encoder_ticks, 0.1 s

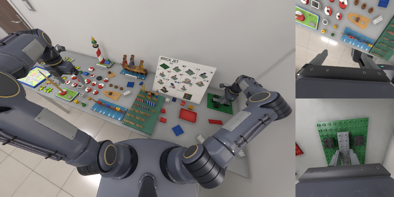R joints 43 54 13 49 -29 67 -101, 518 -578 41, 0 0 -100, 96 -28 0, 31. L joints 10 12 -16 77 -15 83 -24, 414 454 308, 0 0 -100, 0 -100 0, 110. Torso joints 474. Base. Camera 43 5 716, 56 3 -83, 6 -100 0
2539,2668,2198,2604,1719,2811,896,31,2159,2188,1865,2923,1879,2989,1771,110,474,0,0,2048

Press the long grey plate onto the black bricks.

2543,2683,2196,2607,1718,2796,896,0,2158,2190,1866,2921,1879,2990,1772,110,474,0,0,2048
